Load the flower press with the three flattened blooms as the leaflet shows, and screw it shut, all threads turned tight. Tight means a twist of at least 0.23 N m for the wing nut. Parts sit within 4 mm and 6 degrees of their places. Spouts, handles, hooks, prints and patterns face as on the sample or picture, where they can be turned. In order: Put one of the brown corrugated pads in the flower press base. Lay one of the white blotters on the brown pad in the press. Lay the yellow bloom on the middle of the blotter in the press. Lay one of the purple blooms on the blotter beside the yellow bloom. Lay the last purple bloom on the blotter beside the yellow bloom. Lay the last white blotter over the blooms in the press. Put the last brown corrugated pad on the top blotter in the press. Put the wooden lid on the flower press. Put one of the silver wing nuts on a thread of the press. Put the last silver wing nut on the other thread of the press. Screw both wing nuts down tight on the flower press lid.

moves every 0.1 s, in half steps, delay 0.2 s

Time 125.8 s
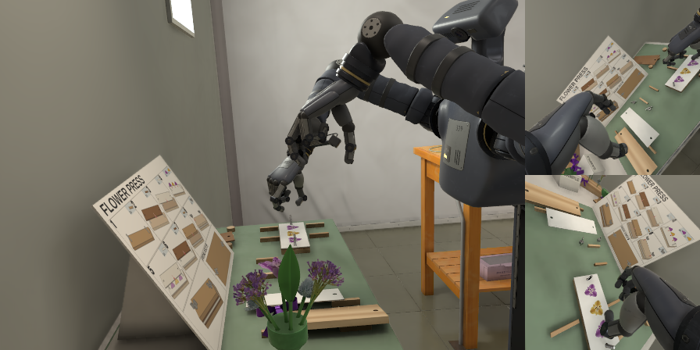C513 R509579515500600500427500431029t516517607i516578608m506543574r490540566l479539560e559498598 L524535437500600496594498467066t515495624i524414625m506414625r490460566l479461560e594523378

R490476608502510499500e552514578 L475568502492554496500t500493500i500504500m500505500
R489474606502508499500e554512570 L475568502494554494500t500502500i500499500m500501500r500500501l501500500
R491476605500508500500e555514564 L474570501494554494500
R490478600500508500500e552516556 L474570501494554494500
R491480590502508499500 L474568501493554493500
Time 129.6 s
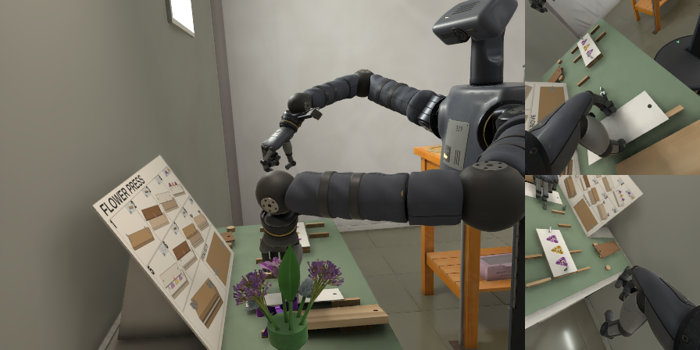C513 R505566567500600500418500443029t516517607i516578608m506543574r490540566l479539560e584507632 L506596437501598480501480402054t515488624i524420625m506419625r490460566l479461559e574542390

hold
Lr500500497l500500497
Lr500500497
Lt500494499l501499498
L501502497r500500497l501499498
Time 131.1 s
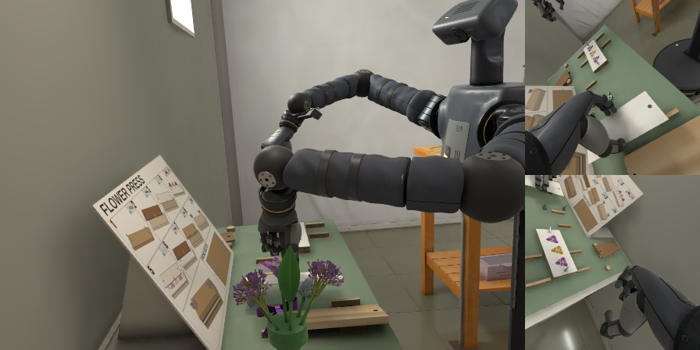C513 R505566567500600500418500443029t516517607i516578608m506543574r490540566l479539560e584507632 L506585436501598479501479402052t515487624i524420625m506418625r490458558l478459553e574539390

hold
hold
L501494502
L501488504500496500500
L501482519502488503500
L501482538503480505500
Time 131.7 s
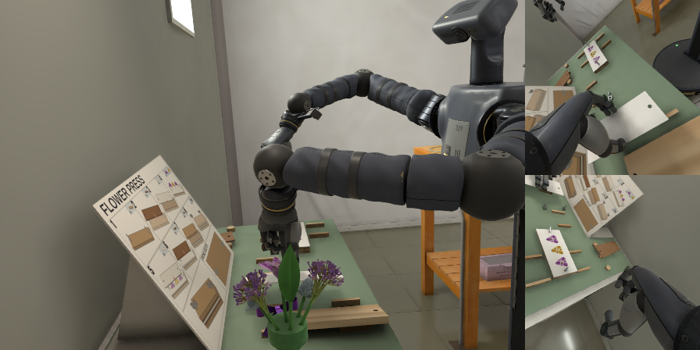C513 R505566567500600500418500443029t516517607i516578608m506543574r490540566l479539560e584507632 L506585436501598479501479402052t515487624i524420625m506418625r490458558l478459553e574538390

L504486560504466507500
L505490579506454508500e503494498
L504496589507448510500e498494501
L506500595508446512500e492494506
L507504596508444509500e480496516
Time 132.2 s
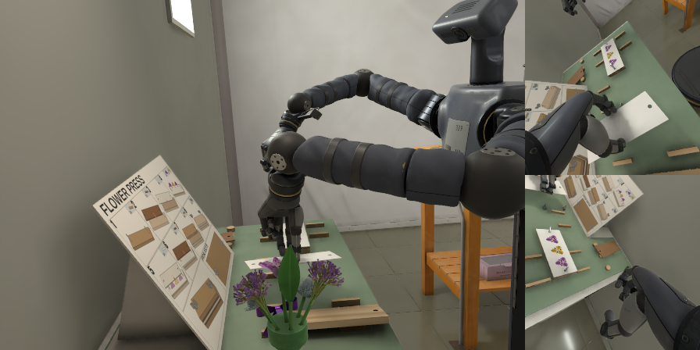C513 R505566567500600500418500443029t516517607i516578608m506543574r490540566l479539560e584506632 L507581449501598483527483405052t515487624i524420625m506418625r490458558l478459553e574537389

L505502598510442508500
L505502598509442506500
L505502598509442506500
L505502598509442506500
L505502598509442506500
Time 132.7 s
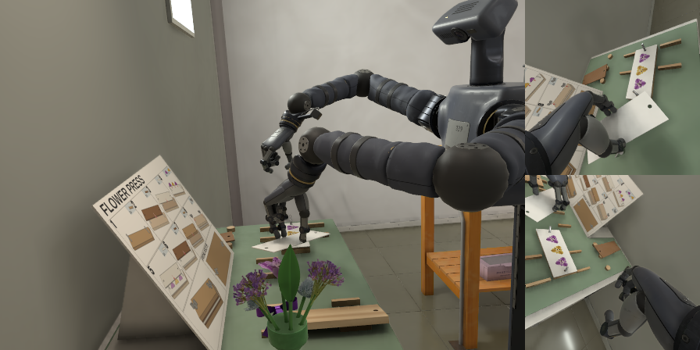C513 R505566567500600500418500443029t516517607i516578608m506543574r490540566l479539560e584507632 L509581476500600490572493431052t515487624i524420625m506418625r490458558l478459553e567536395

L504502596509442503500e435500597
Re501494497 L505502593508442502500
L504504582507450503500
L504508567507460503500
L503512544506472501500
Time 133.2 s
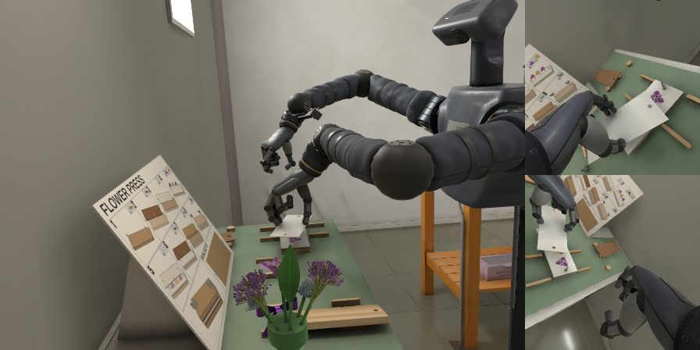C513 R505567567500600500418500443029t516517607i516578608m506543574r490540566l479539560e585507632 L510582503500600498598500479052t515487624i524420625m506418625r490458558l478459553e551536418

L502510525503484501500
L499508510
L499506503
hold
hold
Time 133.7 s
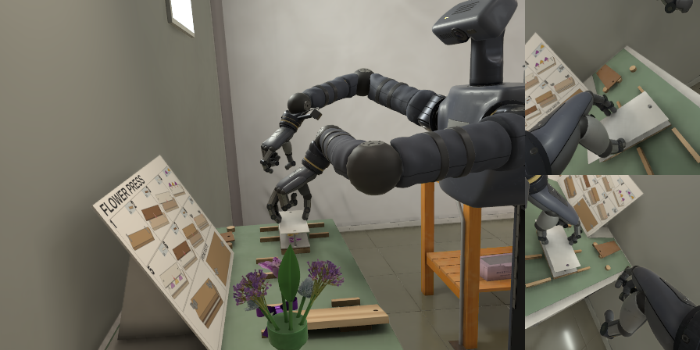C513 R505566567500600500418500443029t516517607i516578608m506543574r490540566l479539560e585506632 L511585514498600501600502502052t515487624i524420625m506418625r490458558l478459553e545539433

hold
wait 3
L500500500501500497500
L499500498
L499502498
L499504498
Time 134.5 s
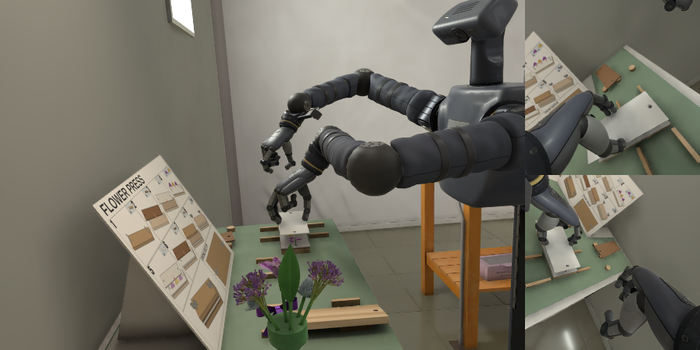C513 R505566567500600500418500443029t516517607i516578608m506543574r490540566l479539560e585506632 L511585514500600501600500501052t515487624i524420625m506418625r490458558l478459553e545539433

L500508500
L500512500502500499500
L500516500
L500520500
L502522499
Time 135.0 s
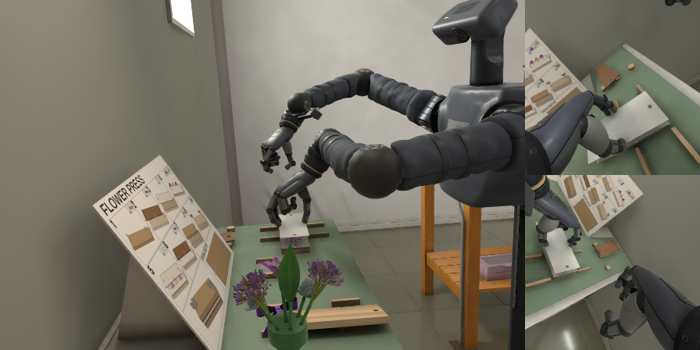C513 R505566567500600500418500443029t516517607i516578608m506543574r490540566l479539560e585506632 L510587514500600502600500501052t515487624i524420625m506418625r490458558l478459553e546540432

L500518500
L500514500
hold
hold
hold
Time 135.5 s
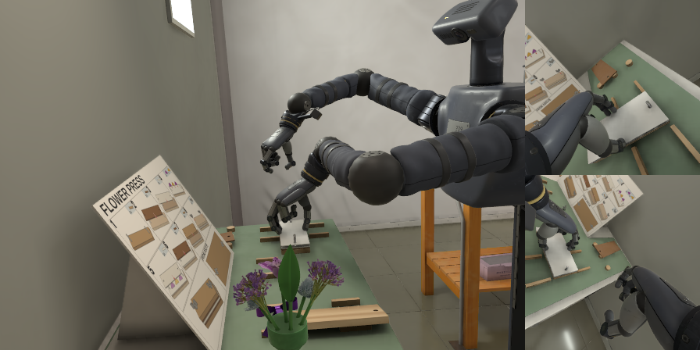C513 R505566567500600500418500443029t516517607i516578608m506543574r490540566l479539560e585506632 L510592514500600502600500501052t515487624i524420625m506418625r490458558l478459553e546543432

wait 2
Lt501496500m500503500
Lt500501500i500497500m500499500r500500502l500500502
Lt500507500i500493500m500495500r500503504l501503504
Lt500509500i500491500m500493500r500501507l500501503
Lr500501505
Ll500500502
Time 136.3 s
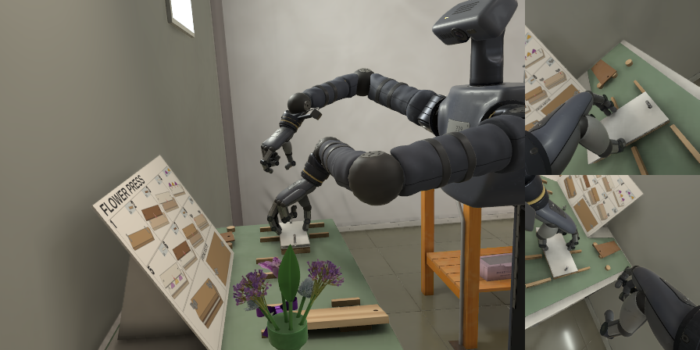C513 R505566567500600500418500443029t516517607i516578608m506543574r490540566l479539560e585506632 L510592514500600502600500501055t515488624i524418625m506417625r490459560l478460555e546543432

Lt500501500r500500502l500500502
hold
Ll500500502
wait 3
L500494500
L500486500
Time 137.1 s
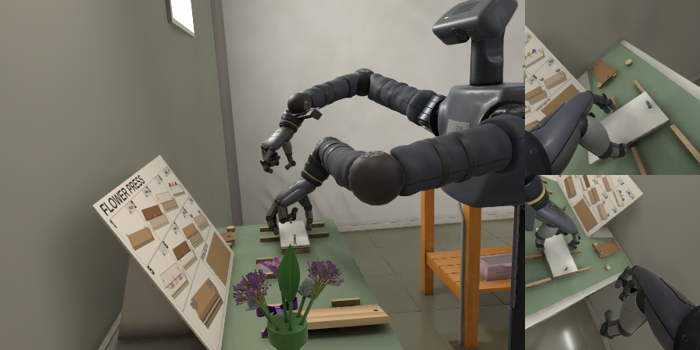C513 R505566567500600500418500443029t516517607i516578608m506543574r490540566l479539560e585506632 L510592514500600502600500501069t515495624i524411625m506411626r490460566l478461559e546543432

L500476500
L502464499
L502462499e498476501
L500470500e498478504
L500484500e498484501
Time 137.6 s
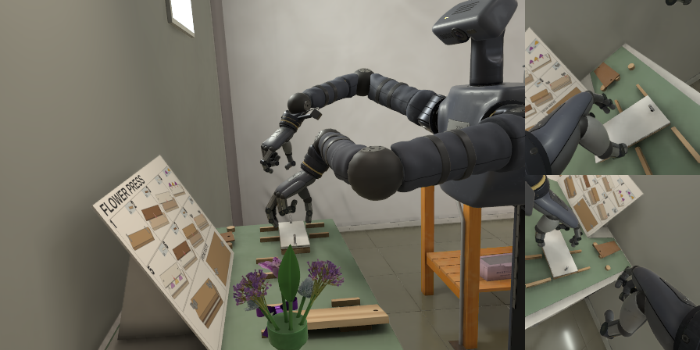C513 R505566567500600500418500443029t516517607i516578608m506543574r490540566l479539560e585506632 L510586514500600502600500501069t515495624i524411625m506411626r490460566l478461559e546541432

L500494500e500498500
Le500500500
hold
hold
L500494493500502500500
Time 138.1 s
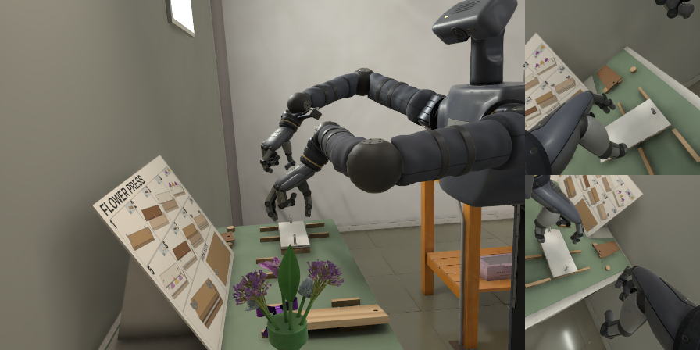C513 R505566567500600500418500443029t516517607i516578608m506543574r490540566l479539560e585506632 L510583514500600502600500501069t515495624i524411625m506411626r490460566l478461559e545538432

L498490482500506500500
L497484463498512501500
L495478443498520501500
L493474421500528500500
L493472406500532500500
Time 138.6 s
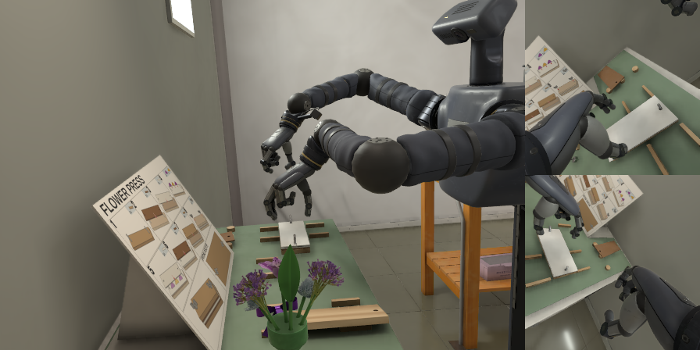C513 R505566567500600500418500443029t516517607i516578608m506543574r490540566l479539560e585506632 L510580508500600501600500494069t515495624i524411625m506411626r490460566l478461559e547537427

L494470401500534500500e562484398
L492470402498536501500
L491472400498536501500
L492472402499536498500
L491474412499532498500
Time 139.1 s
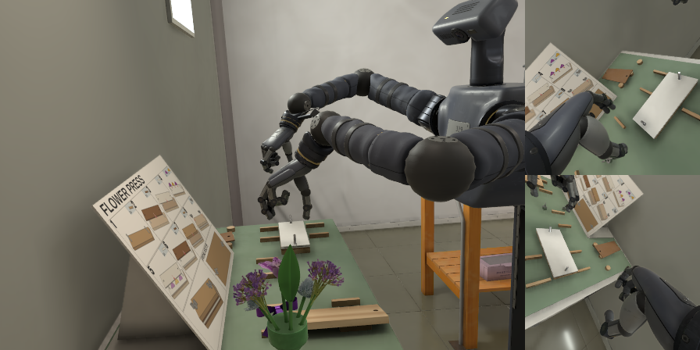C513 R505566567500600500418500443029t516517607i516578608m506543574r490540566l479539560e585506632 L507572482499600500593501463069t515495624i524411625m506411626r490460566l478461559e561534402

L493478428498526501500
L495486450498518501500
L499492469500512500500
L500498486
L499500496
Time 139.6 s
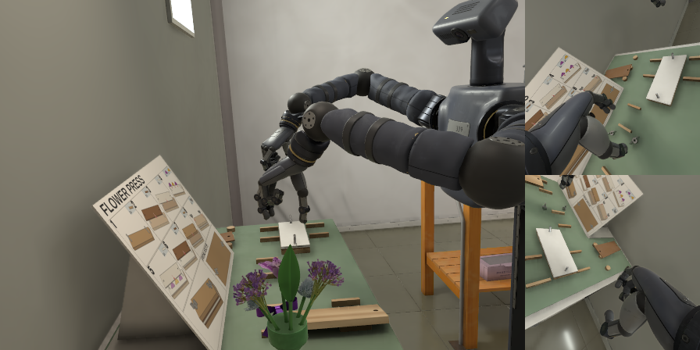C513 R505566567500600500418500443029t516517607i516578608m506543574r490540566l479539560e585506632 L506567463499600500582501442069t515495624i524411625m506411626r490460566l478461559e575534388

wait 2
B500500501
B502500509
B506500523
R498500497 B510500539
L498502494500500500500 B513501553
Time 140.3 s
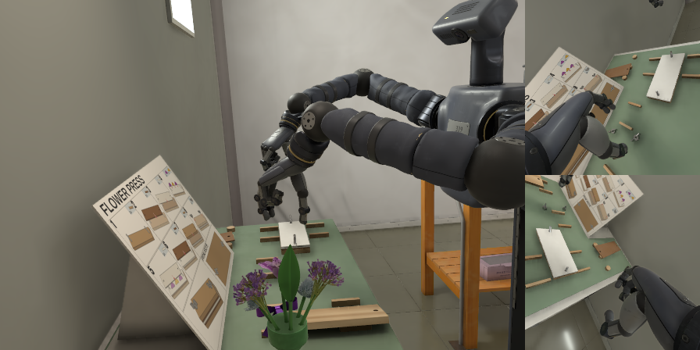C513 R504566566500600500418500443029t516517607i516578608m506543574r490540566l479539560e583506632 L506566461500600500581500442069t515495624i524411625m506411626r490460566l478461559e577534387

B515501562
R499500496 B517501567
B517501567
L500500500 B516501565
B514501557
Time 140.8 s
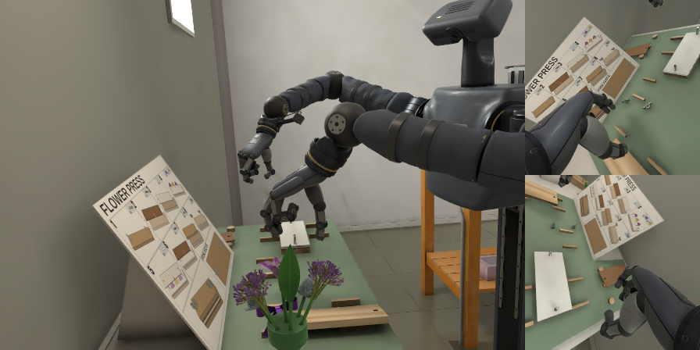C513 R489566535500600500431500427029t516517607i516578608m506543574r490540566l479539560e553506616 L511566433500600500591500459069t515495624i524411625m506411626r490460566l478461559e596534375

B512501546
R502498503 B508500532
L501498504 B504500517
R503498508500502500500 L500498507
hold
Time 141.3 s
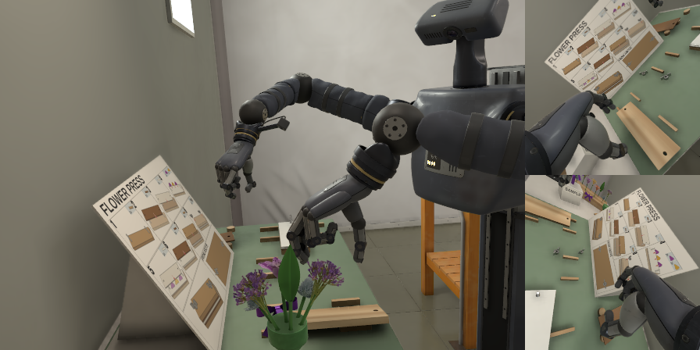C513 R479567503500600501447500415029t516517607i516578608m506543574r490540566l479539560e526506595 L522567407500600500598500478069t515495624i524411625m506411626r490460566l478461559e617534368

hold
L499500498
L499500498
hold
R500500500
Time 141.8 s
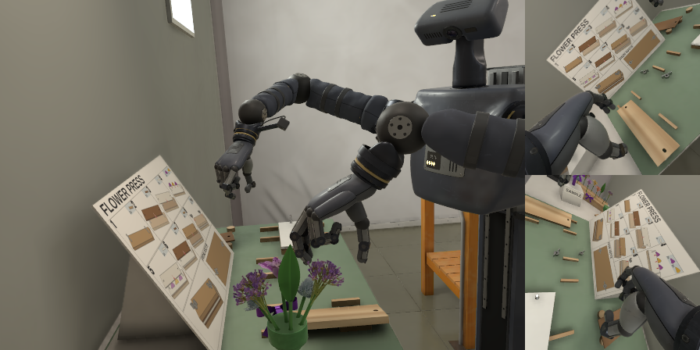C513 R480566503500600501447500415029t516517607i516578608m506543574r490540566l479539560e526506595 L523566407500600500598500479069t515495624i524411625m506411626r490460566l478461559e618534368

hold
hold
hold
Rt500499501i500501502m500500501
Rt501495509i500507511m499501514
Rt502486515i502518516m498512534
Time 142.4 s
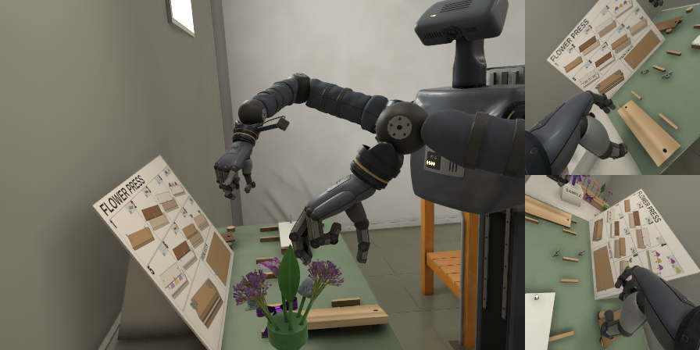C513 R479566503500600501447500415029t516517607i516578608m506543574r490540566l479539560e525506595 L523566407500600500598500479069t515495624i524411625m506411626r490460566l478461559e617534368

Rt500477515i506524513m499542547
Rt497477508i506516506m501556536
Rt501484502i506506502m502551518
Rt499494500i503503500m502528503
Rt500498500m500512500
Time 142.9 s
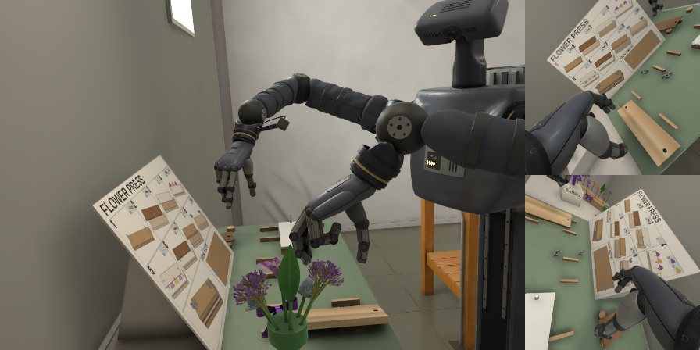C513 R479566503500600501447500415088t515492624i521603625m505587625r490540566l479539560e525506595 L523566407500600500598500479069t515495624i524411625m506411626r490460566l478461559e617534368

hold
Rt499500500i500499500m500500499
R496502505500498500500t499509502i500491501m500491500
R491508511500494500500t500514502i500488501m500488500
R480516523499488498500t500512501i500487500m500488500
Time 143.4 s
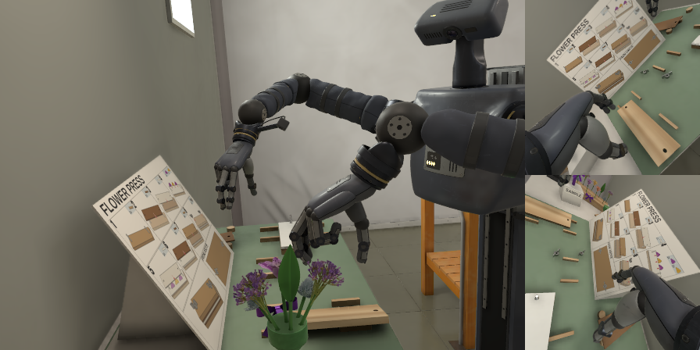C513 R479566503500600501447500415096t515488623i523604625m506605625r490540566l479539560e525506595 L523566407500600500598500479069t515495624i524411625m506411626r490460566l478461559e617534368

R467524537501480497500t500510500i500489500m500488500
R453534548501474497500t500508499i500496500m500490500
R444540557501468497500t500503499i500495500m500495500
R440540555501464494500t500503500m500497500
R439534541501460494500t500502500i500498500m500498500
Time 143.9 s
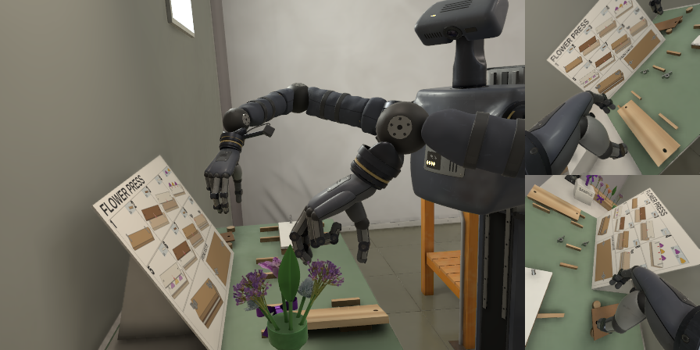C513 R471573512502600501463501407066t515506625i523588626m506587625r490540566l479539560e524513597 L523566407500600500598500479069t515495624i524411625m506411626r490460566l478461559e617534368

R438528520499456496500t500506500i500498500m500496499r500500498l500500498e462526439
R440522497499452496500t500502500m500499500r499500500l500500499
R446518484499456496500t500505500i500497500m500498500r500500498l500500498
R457520478499462498500t500499500i501500500m500501500r500500501l500500501
R469520482499474498500i500501500m500501500
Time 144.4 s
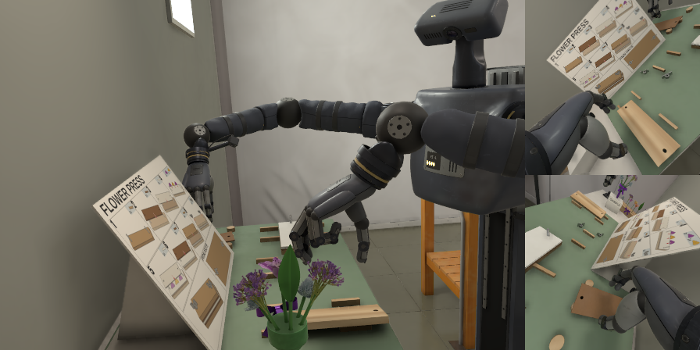C513 R455581518507600502503502400059t515510624i523584625m506584625r490540565l479539559e515523585 L523566407500600500598500479069t515495624i524411625m506411626r490460566l478461559e617534368

R482520491499486498500
R492516498500492500500t500498500i500501500
R498510501
R498504501
hold
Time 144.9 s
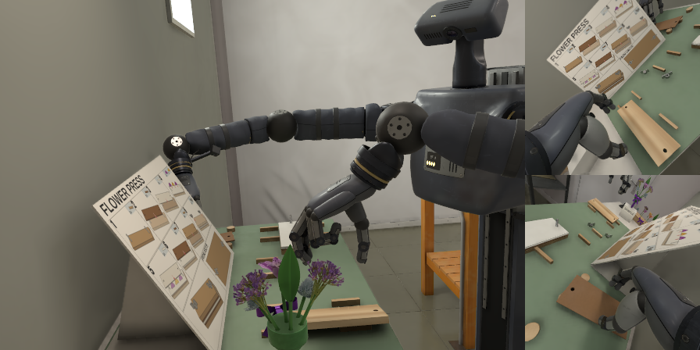C513 R449586515508600502521500402060t515509624i524585625m506585625r490540566l479539559e509531564 L523566407500600500598500479069t515495624i524411625m506411626r490460566l478461559e617534368

hold
R500500500
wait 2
R500506500
R498512501498502501500
R498520501497502502500
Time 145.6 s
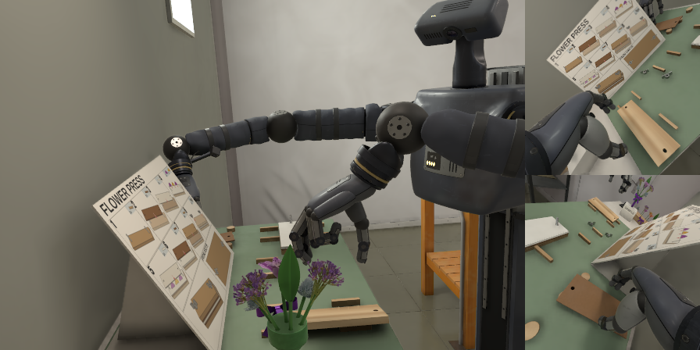C513 R449587515508600502521501402061t515509624i524585625m506585625r490540566l479539559e509532564 L523566407500600500598500479069t515495624i524411625m506411626r490460566l478461559e617534368

R499526503497500502500
R499526503497500502500
R498522501
R500520500
R502518499
